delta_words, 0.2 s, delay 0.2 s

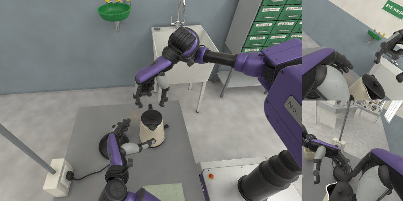R -11 635 567, 2 97 -25, -100 0 -8, 53, tips 27 27 218, 26 136 219, 11 76 130, -17 70 115, -38 68 105. L -77 748 471, 60 37 71, 76 0 -64, 151, tips 26 7 218, 37 -170 219, 7 -171 219, -22 -172 213, -49 -170 185. Camera 938, -1 73 68, 100 2 0

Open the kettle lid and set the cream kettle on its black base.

R right 1 down 15 near 3 tipaway 0 close 22t500513486i502481478m500500500r500500500l501499499 L right 27 down 24 away 51 cw 11 open 1t500500500i500500500m500500500r500500500l500498500
